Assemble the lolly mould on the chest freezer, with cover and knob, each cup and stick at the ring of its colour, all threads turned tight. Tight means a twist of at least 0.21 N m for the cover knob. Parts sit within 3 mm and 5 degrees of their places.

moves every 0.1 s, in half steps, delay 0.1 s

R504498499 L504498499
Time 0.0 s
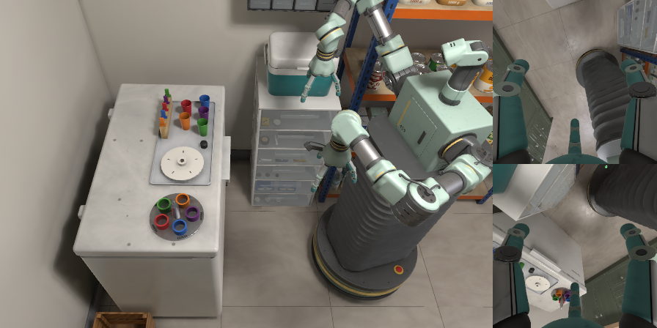C552 R574741528500600500528500404142t500418647i571541647m429541647e610669588 L577753437500600500473500596142t500582647i571459647m429459647e614702377

R504492499 L504492499
R504478499e494482495 L504478499e498482501
R502462499e494466495 L502464499e498468501
R502456499e493456496 L502456499e498460501
R504466499e493466496 L504468499e498470501
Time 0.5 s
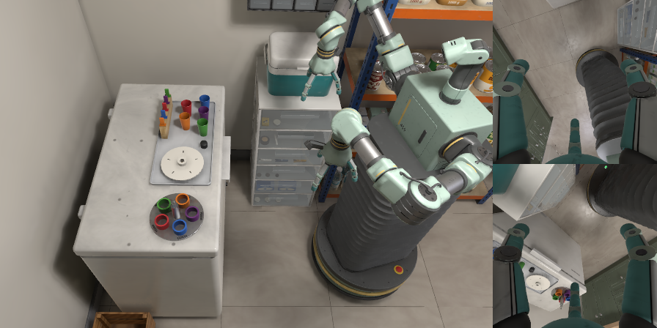C552 R574738528500600500528500404142t500418647i571541647m429541647e610667588 L577750437500600500473500596142t500582647i571459647m429459647e614699378

L504484499
hold
hold
hold
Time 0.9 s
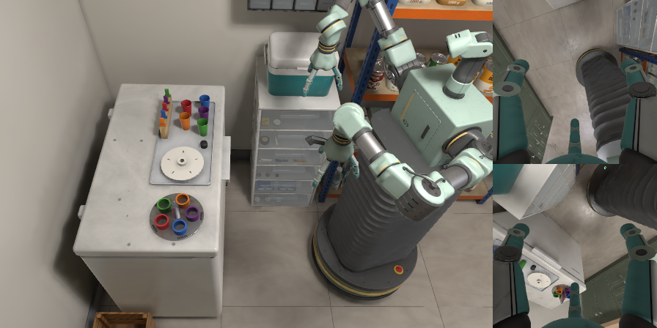C552 R574734528500600500528500404142t500418647i571541647m429541647e609663588 L577746437500600500473500596142t500582647i571459647m429459647e614695377

hold
hold
B501500500
B504500500
B510500499
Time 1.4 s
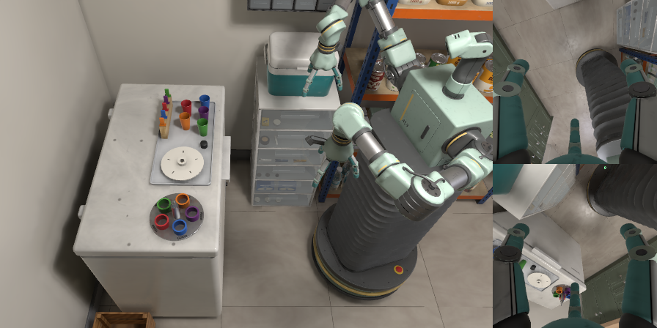C552 R574734528500600500528500404142t500418647i571541647m429541647e610663588 L577746437500600500473500596142t500582647i571459647m429459647e614695377

B517501498
L497500497 B523501498
B529502498
R499498496 B534502497
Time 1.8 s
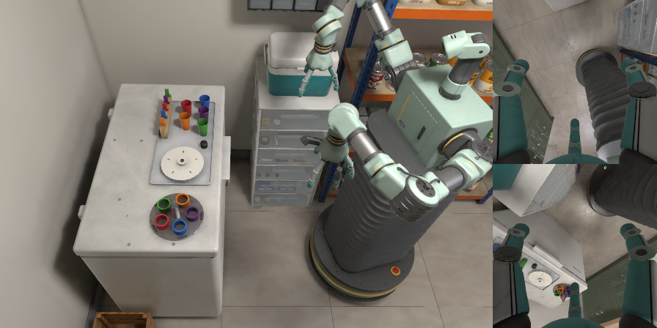C552 R569734527500600500527500404142t500418647i571541647m429541647e604663586 L571746435500600500473500596142t500582647i571459647m429459647e608695376

B540502496
B544502496
B548502496
B551502496
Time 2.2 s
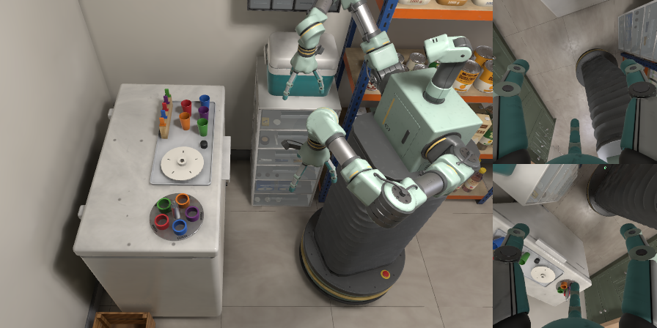C552 R554734522500600500526500404142t500418647i571541647m429541647e590663582 L556746431500600500474500597142t500582647i571459647m429459647e592695372

B554502496
B557502495
B558503495
B559503495
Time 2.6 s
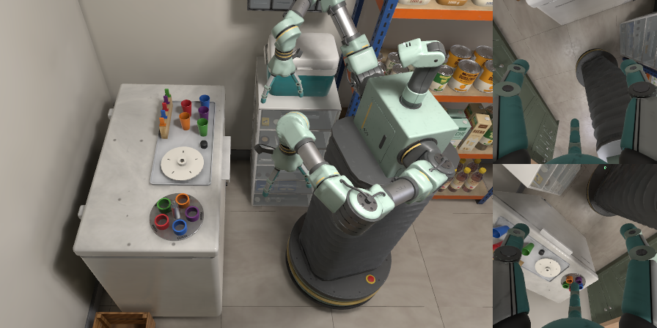C552 R534734517500600500525500403142t500418647i571541647m429541647e571663576 L534746426500600500475500597142t500582647i571459647m429459647e570695366

B559503495
B559502495
B557502495
B555502496
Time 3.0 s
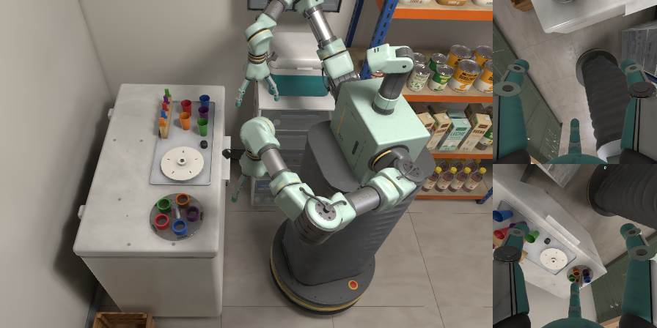C552 R512734511500600500524500403142t500418647i571541647m429541647e550663570 L511746420500600500476500597142t500582647i571459647m429459647e546695360

B553502496
B550502496
B546502496
B541502496
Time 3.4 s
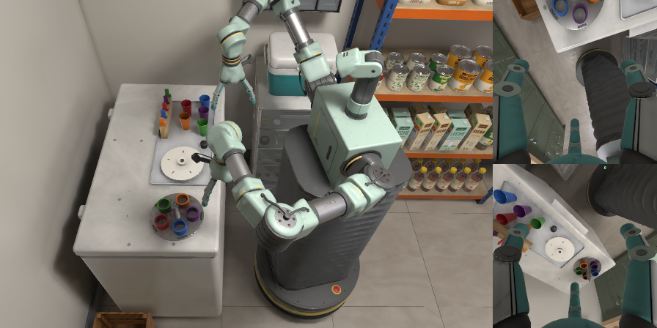C552 R491734507500600500523500403142t500418647i571541647m429541647e530663565 L489746416500600500478500597142t500582647i571459647m429459647e523695355

B536502497
B531502497
B526502498
B520501498
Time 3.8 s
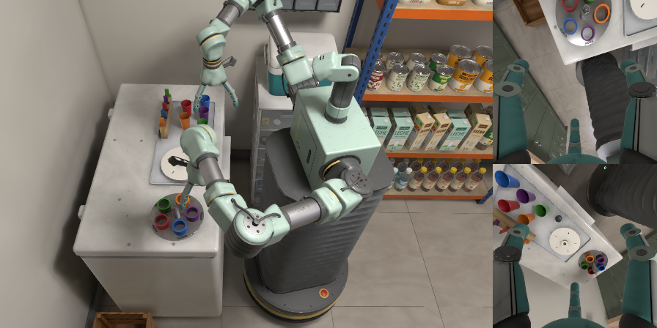C552 R477734504500600500522500402142t500418647i571541647m429541647e516663562 L474746412500600500478500598142t500582647i571459647m429459647e508695351

B513500499
B507500499
hold
hold
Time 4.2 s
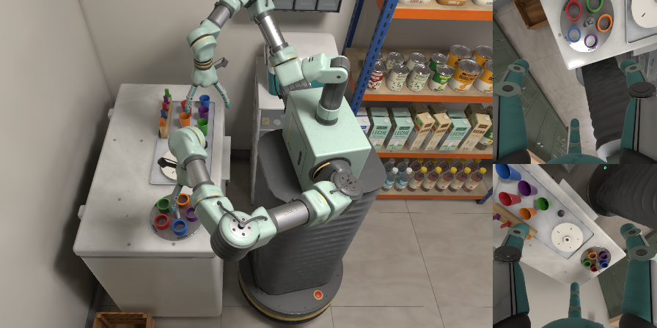C552 R471734502500600500521500402142t500418647i571541647m429541647e511663560 L467746411500600500479500598142t500582647i571459647m429459647e502695350

hold
hold
hold
hold
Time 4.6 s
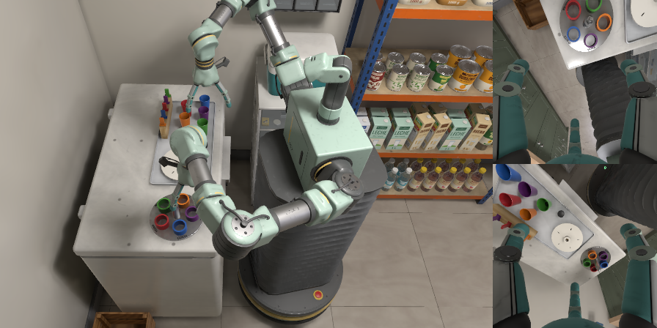C552 R472734503500600500521500402142t500418647i571541647m429541647e511663560 L468746411500600500479500598142t500582647i571459647m429459647e501695350

hold
hold
hold
hold
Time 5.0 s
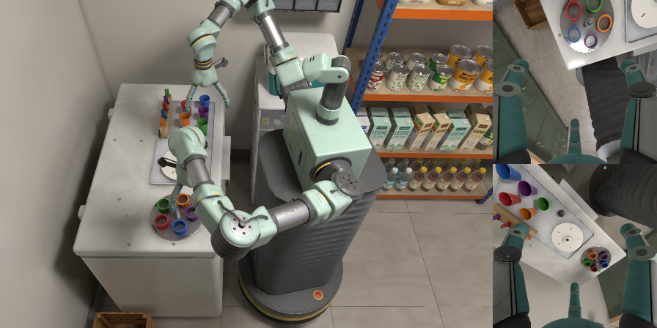C552 R471734502500600500521500402142t500418647i571541647m429541647e511663560 L468746411500600500479500598142t500582647i571459647m429459647e501695350

R502496501
R500496506501502502500
R498494515
R498492523501506504500
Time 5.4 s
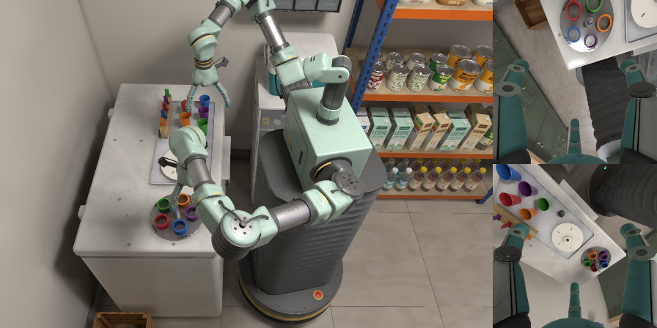C552 R471734503500600500521500402142t500418647i571541647m429541647e511663560 L468746411500600500479500598142t500582647i571459647m429459647e501695350

R499490534501506504500
R500488544502508506500e526502519
R501488552502510506500e534504523
R500488558500512506500e539506528
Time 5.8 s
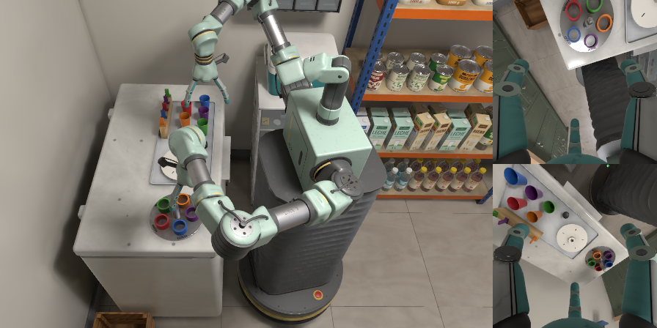C552 R470733509498600500518501402142t500418647i571541647m429541647e515664564 L468746411500600500479500598142t500582647i571459647m429459647e501695350

R502490564500512506500
R504490572500512506500
R507494575500514506500e547524538
R510498578499514504500e549528540
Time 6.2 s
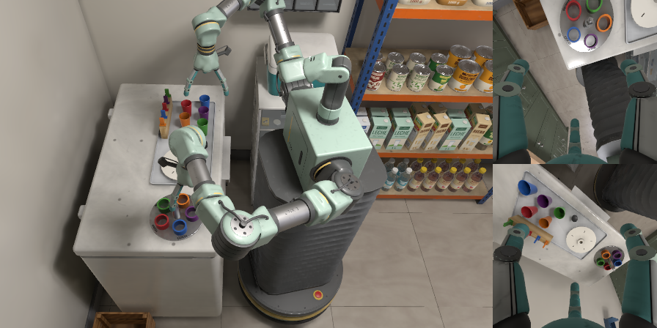C552 R470731520494600500510501401142t500418647i571541647m429541647e523666571 L468746411500600500479500598142t500582647i571459647m429459647e501695350

R512504578497514505500e549534540
R516508577497512503500
R517516574495512504500
R520522569494510502500
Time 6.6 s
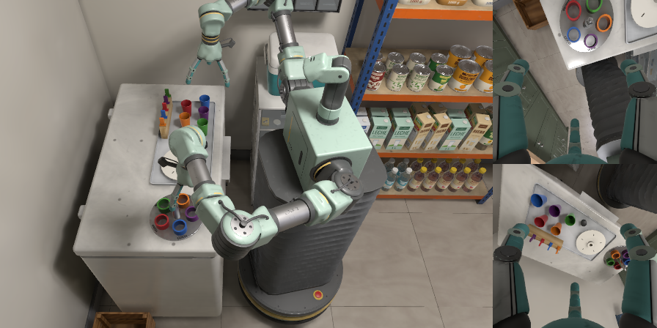C552 R472732534491600499502499400142t500418647i571541647m429541647e533673579 L468746411500600500479500598142t500582647i571459647m429459647e501695350

R520530563494508500500e533564542
R518536555493506498500e526568538
R515544546491502498500e516574535
R513548536491500498500e511578530
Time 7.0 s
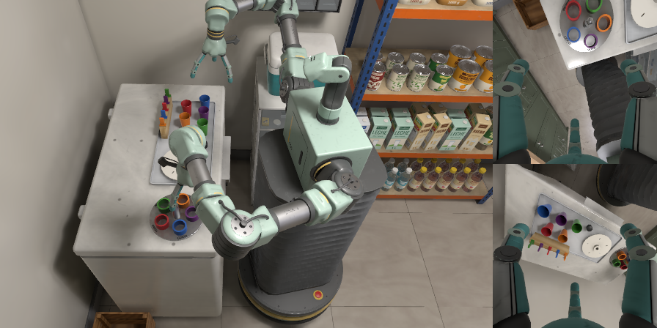C552 R475737546490599494496494400142t500418647i571541647m429541647e540685587 L468746411500600500479500598142t500582647i571459647m429459647e501695350

R510550526491496496500e502580527
R506552515493494496500e490580522
R502554506493490496500e480578516
R496552495494488495500e472574512
